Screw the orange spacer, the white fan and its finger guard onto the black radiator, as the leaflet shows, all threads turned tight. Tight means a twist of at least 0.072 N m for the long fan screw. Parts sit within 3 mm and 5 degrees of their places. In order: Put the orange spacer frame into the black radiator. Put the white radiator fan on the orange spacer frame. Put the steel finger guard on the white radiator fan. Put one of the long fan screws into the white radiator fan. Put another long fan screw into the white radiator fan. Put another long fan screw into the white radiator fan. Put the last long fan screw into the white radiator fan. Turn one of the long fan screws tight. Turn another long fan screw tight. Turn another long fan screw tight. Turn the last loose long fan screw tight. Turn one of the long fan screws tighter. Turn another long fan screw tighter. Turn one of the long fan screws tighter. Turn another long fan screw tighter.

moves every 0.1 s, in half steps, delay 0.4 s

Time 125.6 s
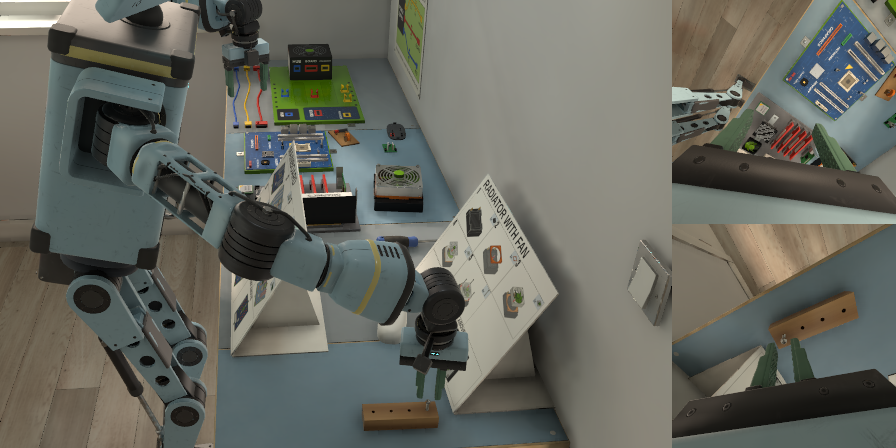C532 R547742495501600500401501511020e473662491 L446696719499600501586500551082e379649752

R502510499
R500502500
hold
hold
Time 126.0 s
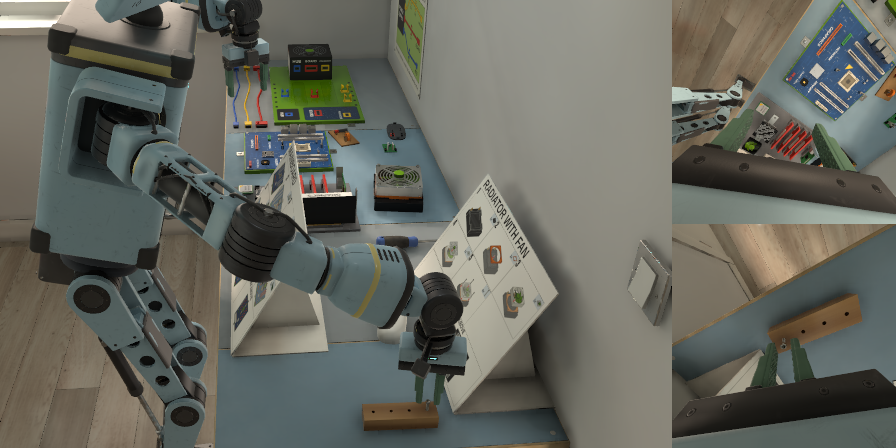C532 R547745495502600499401502511020e473663491 L446696719499600501586500551082e379649752

R500500500500500500480
hold
hold
hold
hold
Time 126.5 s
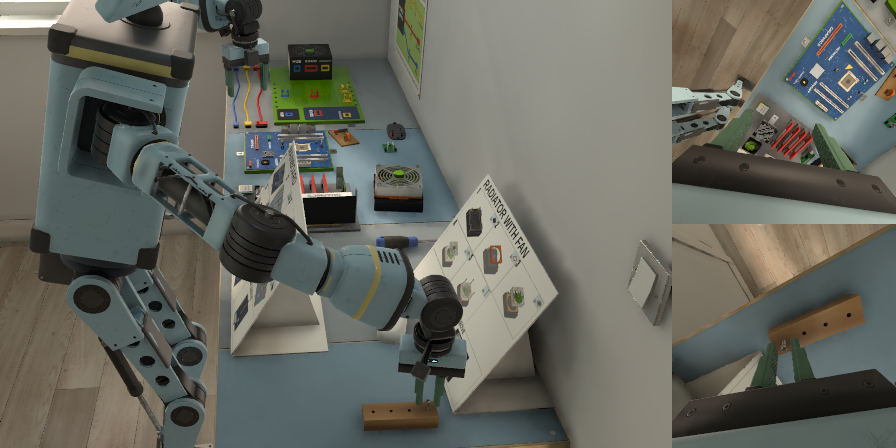C532 R547746495502600499401502511020e474664492 L446696719499600501586500551082e379649752

R500494500
R500486500
R501476502
R501472502
R500474500
R500482500501500502500
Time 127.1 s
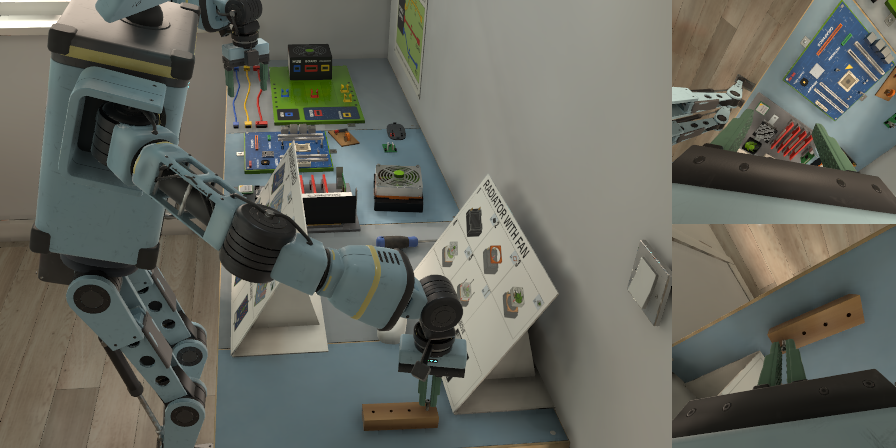C532 R547746495502600499401502511008e473663491 L446696719499600501586500551082e379649752

R502490499
hold
hold
hold
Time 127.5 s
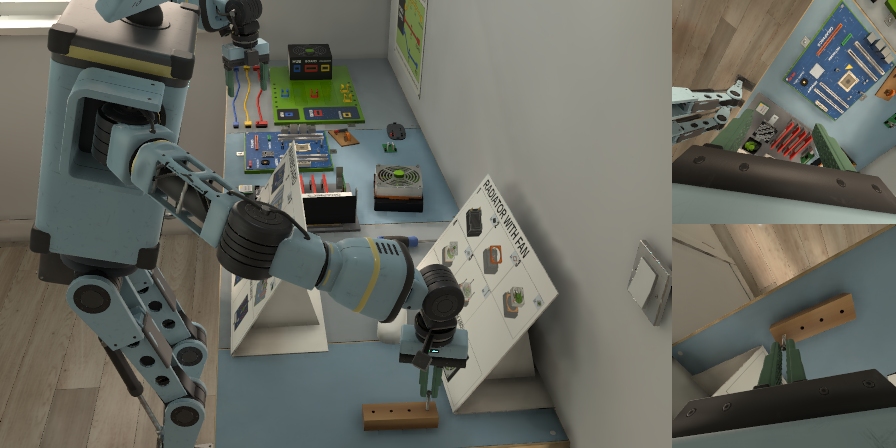C532 R547740495502600499401502511008e473661490 L446696719499600501586500551082e379649752

R498490505500496500500
R495476512500490500500
R493452520500484500500
R491432530500476500500
R489418538500470500500
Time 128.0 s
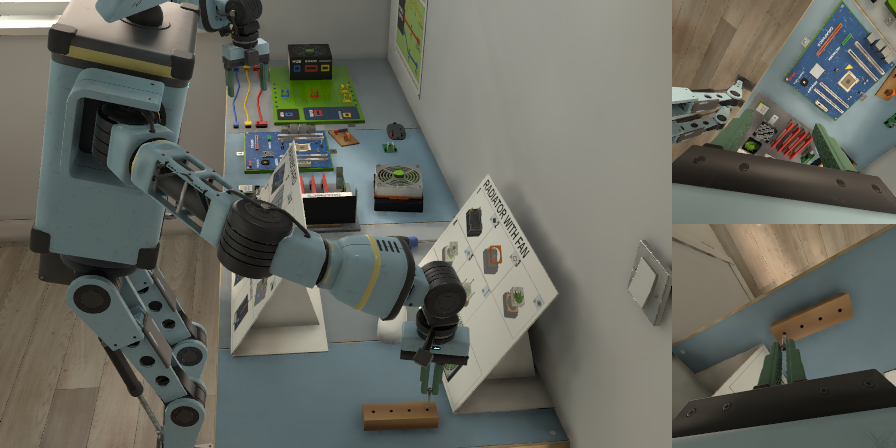C532 R547739495501600499401501511008e473660490 L446696719499600501586500551082e379649752

R486410542501468502500
R486406542501468502500
R486408542501468502500e493460492
R487414539501470502500
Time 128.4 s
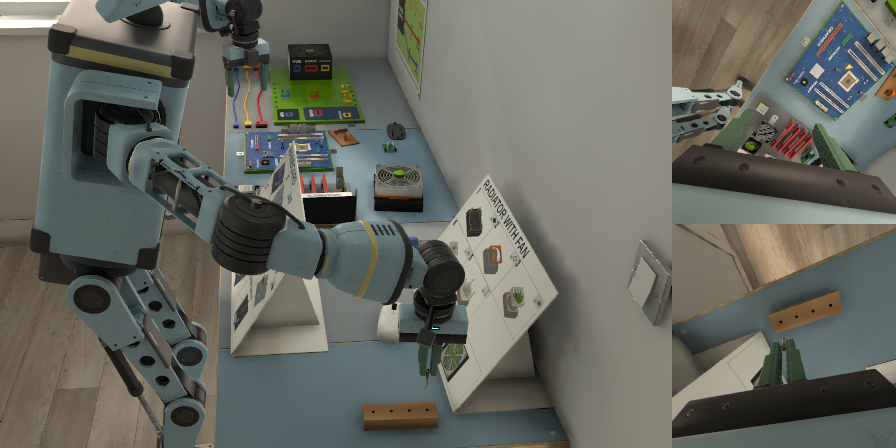C532 R545729499502600499400502498008e470656486 L446696719499600501586500551082e379649752

R490424535501474502500
R493446524500480500500
R495468516500488500500
R497486506
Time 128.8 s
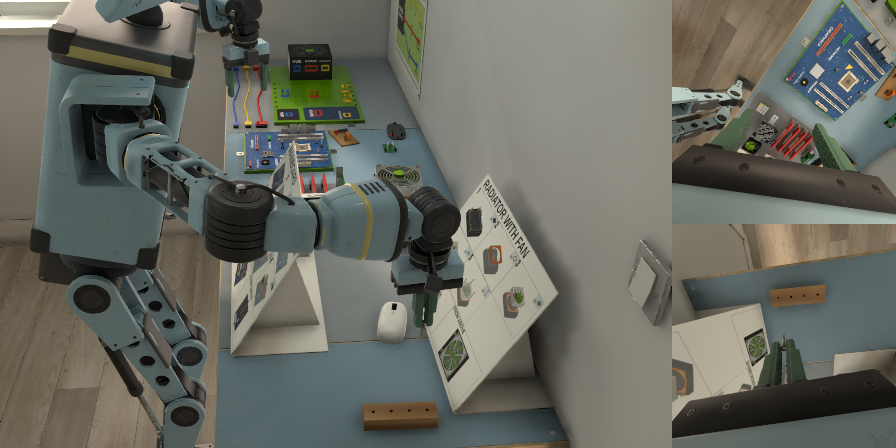C532 R542709508502600499403502474008e468648483 L446696719499600501586500551082e379649752

hold
hold
B500500501
B501502506
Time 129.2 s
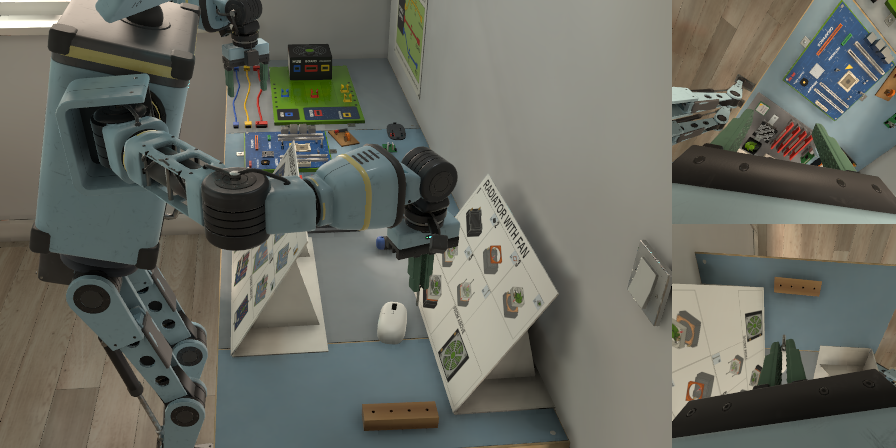C532 R540697513502600499408501460008e468643483 L446696719499600501586500551082e379649752

B503506515
B505510526
B506515537
B508519547
B509522556
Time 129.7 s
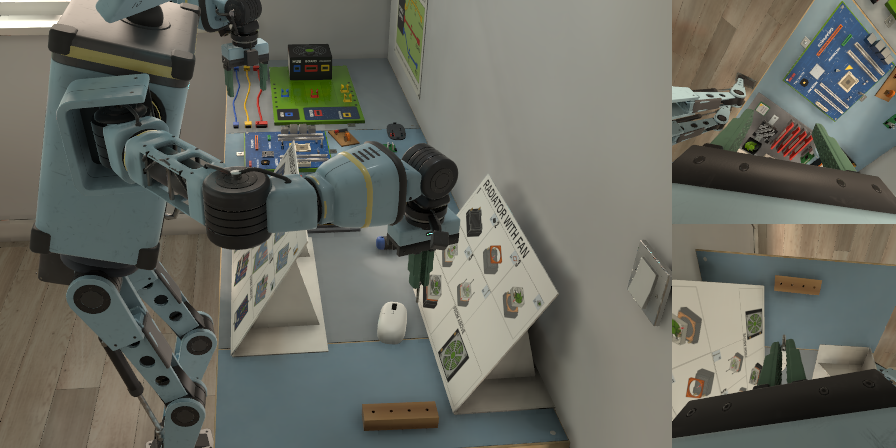C532 R540696515502600499409501459008e469643484 L446696720499600501586500551082e378649753

B510524563
B510526569
B511528573
B512530576
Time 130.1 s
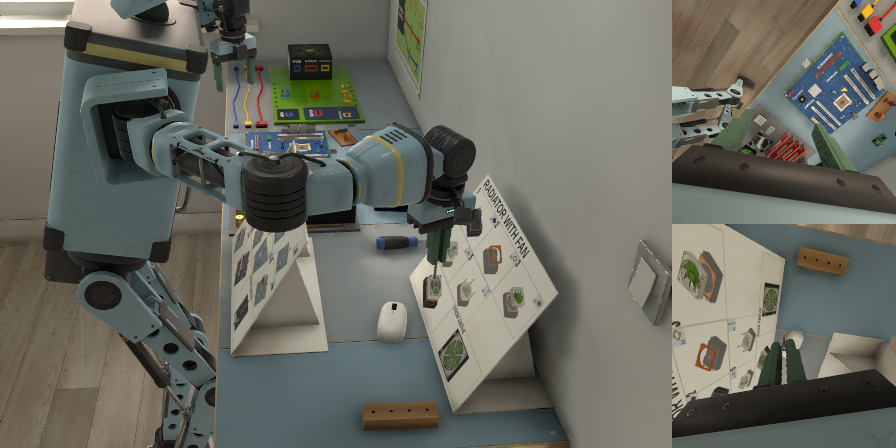C532 R552696537502600499414501450008e483643498 L435696730499600501580500560082e364649756

B512531578
B512530578
B511529576
B511528573
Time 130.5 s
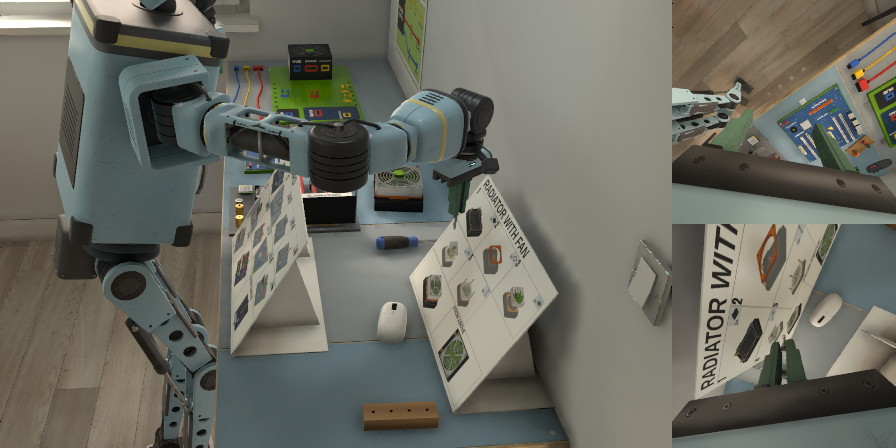C532 R566696581501600500426501433008e507643530 L412696747499600501566500575082e337649757

B511527568
B510524562
B508521554
B507517545
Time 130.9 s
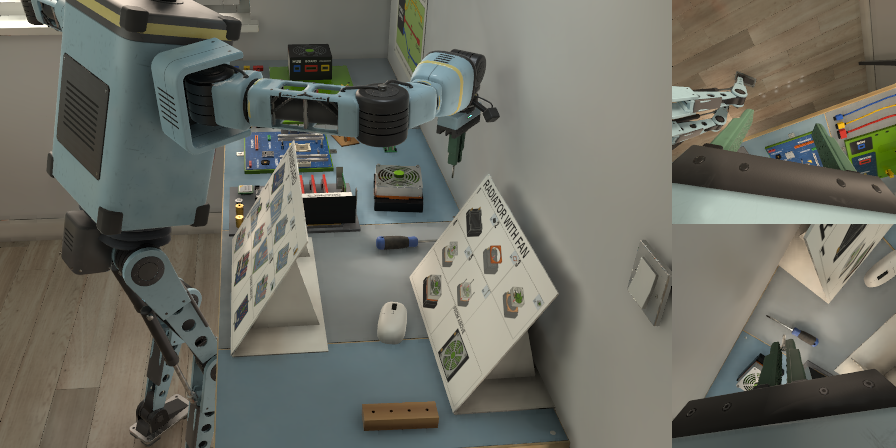C532 R570696636502600500444501417008e525643572 L382696761499600500546500589082e307649752

B506513535
B504509525
B503506515
hold
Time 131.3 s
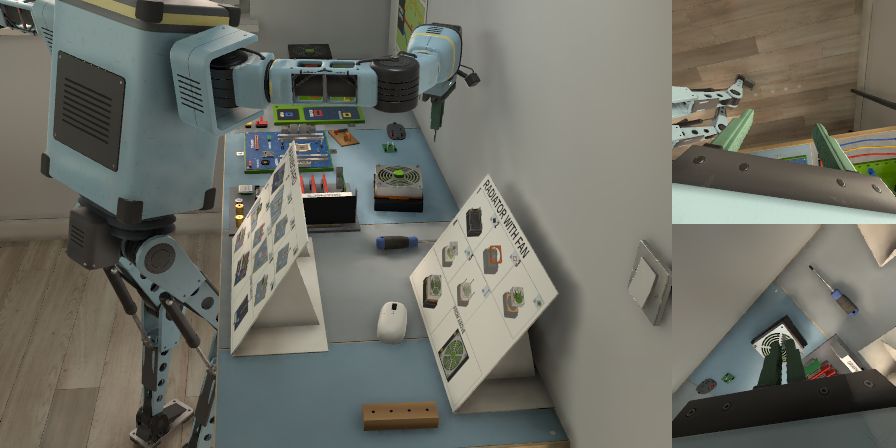C532 R564696680502600500461501408008e533643608 L356697766499600500528500596082e284649743

hold
hold
hold
hold
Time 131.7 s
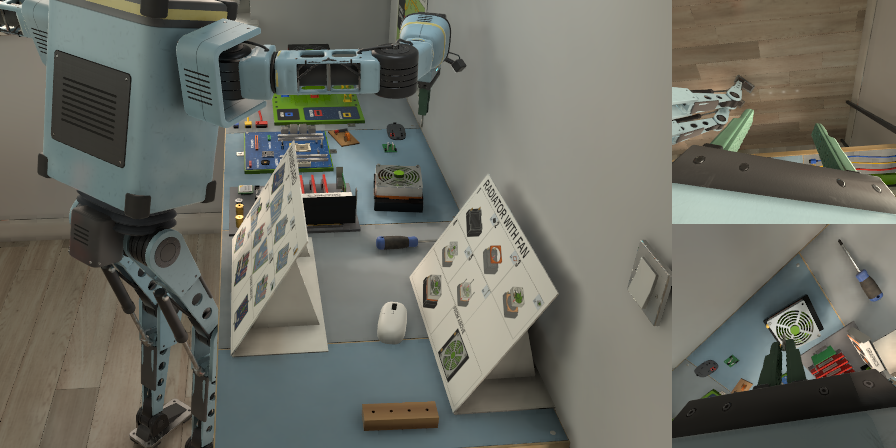C532 R560696697502600500468501405008e534643624 L345696766499600500521500598082e274649738

hold
hold
hold
R500510494500486500500
